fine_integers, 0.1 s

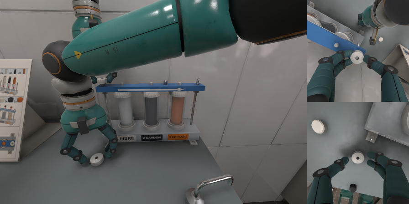R 426 141 830, 0 0 -100, 38 -92 0, 44, tips 0 -31 145, 12 30 147, -12 30 147. L 541 136 1013, -2 -3 -100, -41 91 -2, 22, tips 0 20 145, 12 -20 146, -12 -19 145. Base. Camera 201 -4 1077, 92 -4 -39, -5 -100 0
42572,14145,83005,-30818,-6086,-27,4363,0,-3085,14535,1152,2980,14686,-1151,2995,14662,54085,13632,101295,6616,-30479,364,2210,0,2001,14454,1151,-1966,14606,-1152,-1872,14545,0,0,0

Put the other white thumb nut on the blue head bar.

42574,14146,81805,-30816,-6082,-54,4367,0,-3074,14525,1152,3015,14693,-1152,3007,14656,54086,13635,101293,6613,-30482,363,653,0,368,13771,1152,-559,14104,-1152,-659,14089,-8,-12,0
